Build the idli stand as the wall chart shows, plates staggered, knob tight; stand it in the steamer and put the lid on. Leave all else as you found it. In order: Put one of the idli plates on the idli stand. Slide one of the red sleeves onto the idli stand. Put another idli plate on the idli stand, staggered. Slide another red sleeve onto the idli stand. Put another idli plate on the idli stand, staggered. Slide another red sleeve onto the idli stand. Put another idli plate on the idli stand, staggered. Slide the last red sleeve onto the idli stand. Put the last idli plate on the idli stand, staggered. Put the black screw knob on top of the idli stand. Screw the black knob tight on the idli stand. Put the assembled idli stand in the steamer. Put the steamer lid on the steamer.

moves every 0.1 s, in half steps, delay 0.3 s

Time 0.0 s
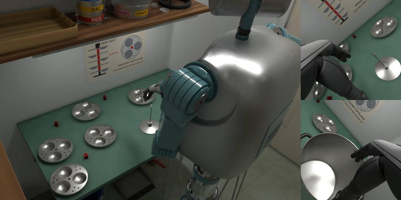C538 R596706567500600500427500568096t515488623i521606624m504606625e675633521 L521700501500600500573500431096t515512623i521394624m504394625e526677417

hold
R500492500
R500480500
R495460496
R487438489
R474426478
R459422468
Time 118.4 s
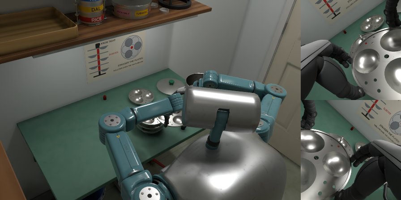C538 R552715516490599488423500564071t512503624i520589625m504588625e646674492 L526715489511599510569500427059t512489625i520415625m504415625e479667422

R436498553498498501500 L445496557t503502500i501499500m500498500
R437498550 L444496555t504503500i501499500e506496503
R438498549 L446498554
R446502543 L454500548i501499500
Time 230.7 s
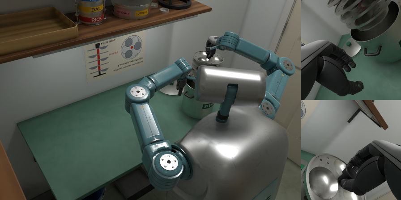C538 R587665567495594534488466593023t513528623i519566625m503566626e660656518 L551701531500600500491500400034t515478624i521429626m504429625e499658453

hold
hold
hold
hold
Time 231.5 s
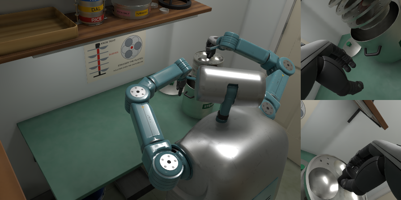C538 R587665567495594534488466593023t513528623i519566625m503567626e660655518 L551701531500600500491500400034t515478624i521429626m504429625e499658453

R496534498505500501500
R499542498503500501500
R499546498
R499552498
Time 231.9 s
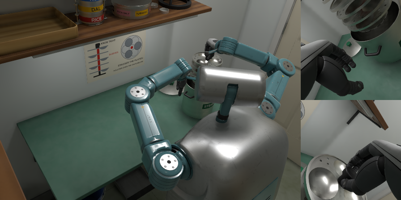C538 R586670568495592539489461591023t513528623i519566625m503567626e662658518 L551701531500600500491500400034t515478624i521429626m504429625e499658453

R501554497
R502558499t504534485
R501562497
R501566497
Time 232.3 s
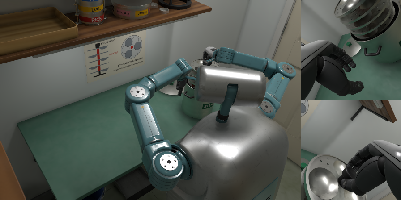C538 R586682568494592540489460591023t513528623i519566625m503567626e664662517 L551701531500600500491500400034t515478624i521429626m504429625e499658453

R499570498
R499570498
R501570497
R501566497e501508502
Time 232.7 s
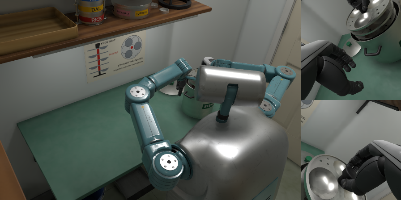C538 R586698568494592539489460591023t513528623i519566625m503566626e665666517 L551701531500600500491500400034t515478624i521429626m504429625e499658453

R502558499e495506503
R500538500
R499524498t505534486
R501512497
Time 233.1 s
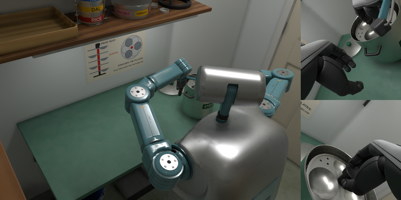C538 R586713568494592540489460591023t513528623i519566625m503566626e665669517 L551701531500600500491500400034t515478624i521429626m504429625e499658453

R501504497
R501500497
hold
hold
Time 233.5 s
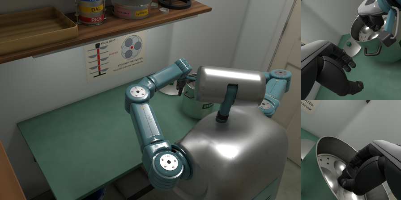C538 R586717568494592540489460591023t514528623i519566625m503566625e664670517 L551701531500600500491500400034t515478624i521429626m504429625e499658453

R502504499500500500500t502518495i501487496m501492497
Rt499500500i500499500m500499500
Rt500499500i500501500m500501500
Rt499498500i499501500m500502500
Rt500498500i499501500m500502500
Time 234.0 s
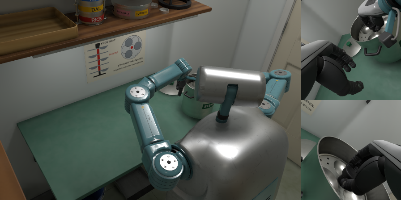C538 R586718568494591540489459591024t515527623i520567625m503567626e664670518 L551701531500600500491500400034t515478624i521429626m504429625e499658453

Rt499498500i499502500m500502500
Rt500491500i500508499m500508499
Rt500492501i501510500m501507500
Rt501494501i502507500 L500500500
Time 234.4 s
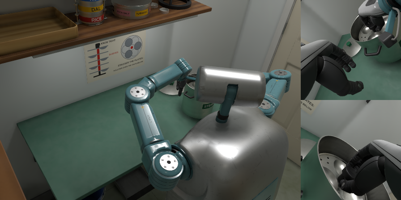C538 R586718568494592540489460591030t514525623i519570626m503569626e664670517 L551701531500600500491500400034t515478624i521429626m504429625e499658453

Rt501495501i501501500m501502500
R499496498t501495501i501498500
R500488493t501494501
R501476490
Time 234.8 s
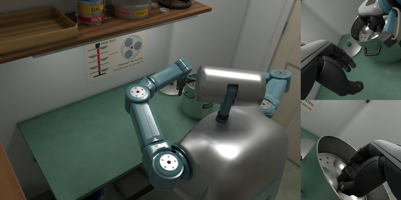C538 R586718568494592540489460591042t514520624i521578625m504576626e664670517 L551701531500600500491500400034t515478624i521429626m504429625e499658453

R503462485t501500500
R502450483t500502500
R503444485
R501446490
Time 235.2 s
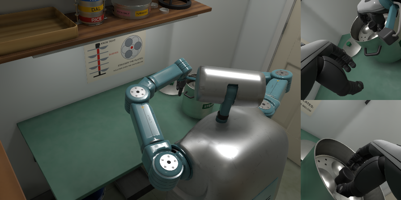C538 R586713565494592540489460591046t515515625i521576625m504577625e665669517 L551701531500600500491500400034t515478624i521429626m504429625e499658453

R501456497
R500470500
hold
hold
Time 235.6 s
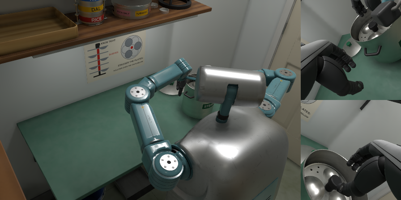C538 R587702563494592540489460591044t515517625i521576625m504577625e666667516 L551701531500600500491500400034t515478624i521429626m504429625e499658453

hold
hold
hold
R498502501
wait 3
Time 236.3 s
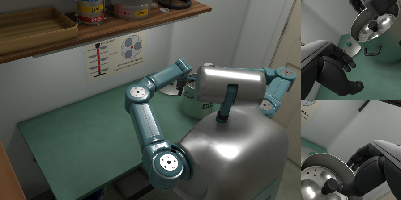C538 R587700563494592540489460591044t515517625i521576625m504577625e666667516 L551701531500600500491500400034t515478624i521429626m504429625e499658453

R487500501500494500500t500497500i500503500m500503500 L488500486
R470500501499486498500 L474500471
R450500501498476497500 L453500451e436492470
R433500504498468497500 L439500434e418490455
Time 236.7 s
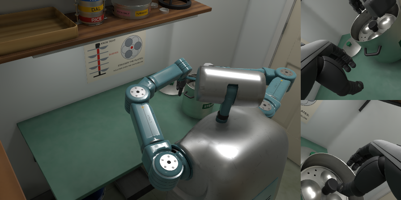C538 R586701564493592540487460591045t515517625i521577625m504577625e666667516 L551701530500600500491500400034t515478624i521429626m504429625e498658452

R424498504496464498500 L431500424500500500500e412494444
R421500504496462498500 L429500421e412498435
R421498504498460497500e465488520 L428500419
R422498505498462497500 L428500419
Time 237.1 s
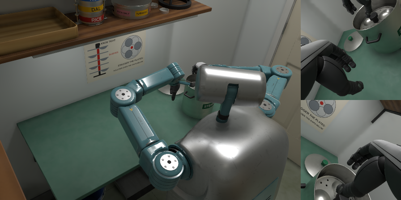C538 R572701564488593536467462587050t515515625i521579625m504579625e660665520 L539701517500600501491501400034t515478624i521429626m504429625e481656443

R422498505496462498500 L428500419
R421500504496462498500 L428500419
R421500504498462497500 L429500421e442504407
R420500505498462497500 L429500421e451502403
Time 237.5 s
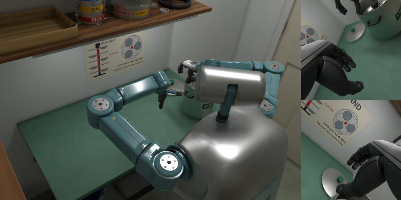C538 R555700565481594529442466574050t515515625i521579625m504579625e651663524 L523701499500600501491501400034t515478624i521429626m504429625e465657427

R422502505496462498500 L430500423e458504399
R422504505496462498500 L433500428
R425512506498462497500 L449500444
R427522505498462497500 L466500462
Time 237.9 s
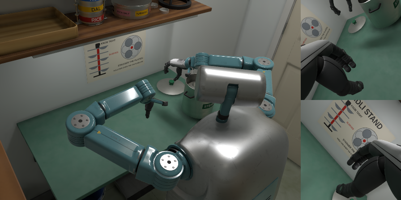C538 R537701565477595520423469555050t515515625i521579625m504579625e639661529 L508701482500600501491501400034t515478624i521429626m504429625e454659406

R428530507498462497500 L483500482
R428534507498462497500
R430534506498464497500 L500500500
R435534503498466497500
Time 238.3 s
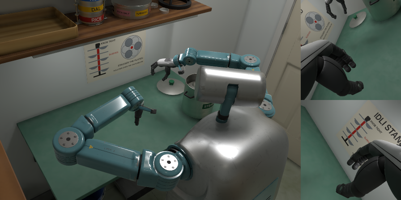C538 R521705566475596511409473532050t515514625i521579625m504579625e623662531 L500701473500600501491501400034t515478624i521429626m504429625e450660393

R448526502499472498500
R465518504500480500500
R485510502500490500500
hold
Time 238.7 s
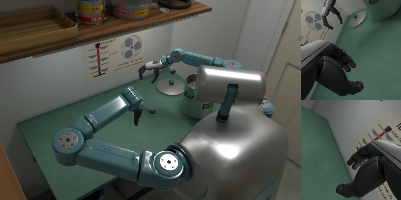C538 R507712567476597502403476509050t515514625i521579625m504579625e604671530 L500701473500600500491500400034t515478624i521429626m504429625e450660393

R501500502
hold
hold
hold
B501494500
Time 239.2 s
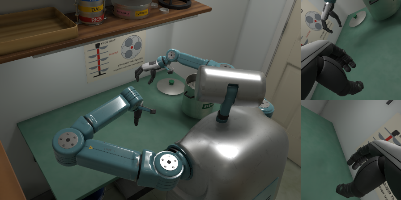C538 R505713567476597501403475505050t515514625i521579625m504579625e600672529 L500701473500600500491500400034t515478624i521429626m504429625e450660393

B503484500
B506473500
B508462500
B509453500
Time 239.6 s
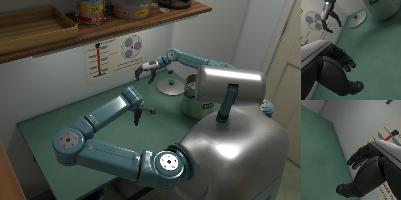C538 R507713569476597502403476505050t515514625i521579625m504579625e602672531 L501701475501600500491500400034t515478624i521429626m504429625e452660396

B510446500
B510441500
B511438501
B512438501
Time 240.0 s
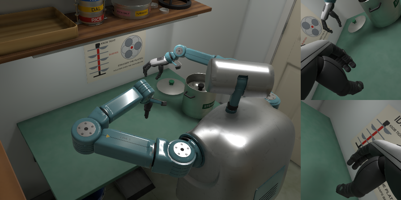C538 R520713585476597502403476505050t515514625i521579625m504579625e615672547 L515701491500600500491500400034t515478624i521429626m504429625e466660411

B512439500
B511442500
B509448500
B508455500
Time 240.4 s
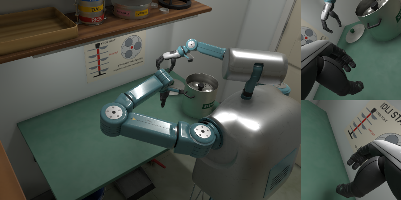C538 R539713606476597501403476505050t515514625i521579625m504579625e634672568 L534701512500600500492500400034t515478624i521429626m504429625e484660432

B507464500
B505474500
B503485500
hold
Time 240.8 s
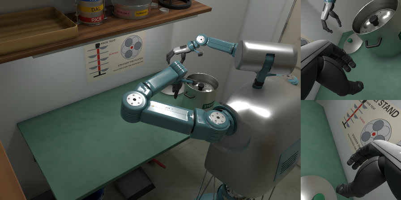C538 R553713622475597501403475505050t515514625i521579625m504579625e648672584 L548701528500600500492500400034t515478624i521429626m504429625e499660448

hold
hold
hold
hold
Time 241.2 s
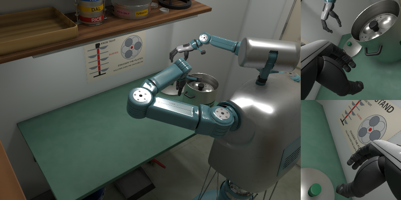C538 R556713624476597501403475505050t515514625i521579625m504579625e651672587 L550701531500600500492500400034t515478624i521429626m504429625e501660451

hold
hold
R500512500
R500530500
R498552501
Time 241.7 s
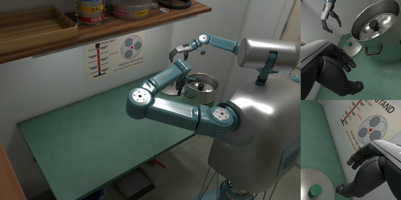C538 R555713624476597501403476505050t515514625i521579625m504579625e650672586 L550701531500600500492500400034t515478624i521429626m504429625e501660450

R498568501
R497578499
R497576499
R497558499
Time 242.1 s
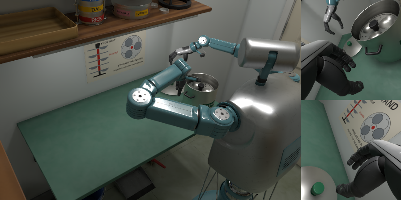C538 R555721624476597501403476505050t515514625i521579625m504579625e650678586 L550701531500600500492500400034t515478624i521429626m504429625e501660451

R500536500
R500516500
R500506500
hold
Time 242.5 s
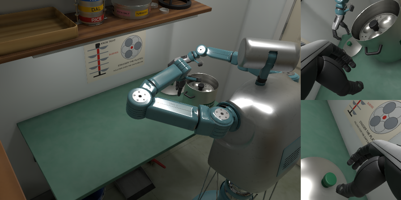C538 R555735624475597501403475505050t515514625i521579625m504579625e647685584 L550701531500600500492500400034t515478624i521429626m504429625e501660451

hold
R498508497
R494520494
R492534491
